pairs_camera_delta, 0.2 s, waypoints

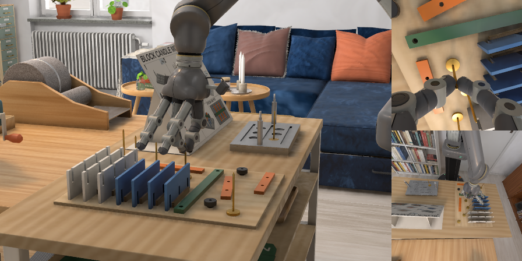R -24 30 1411, -5 98 18, -57 12 -81, 0, tips 0 -13 175, 30 122 160, 0 10 178, -30 122 159. Camera 1264, -1 -97 -26

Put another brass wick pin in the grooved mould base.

position x=+0 y=-3 z=+0 thumb thumb_x=+0 thumb_y=+10 thumb_z=-4 index index_x=+0 index_y=-8 index_z=+6 middle middle_x=+0 middle_y=-17 middle_z=-8 ring ring_x=+0 ring_y=-9 ring_z=+7
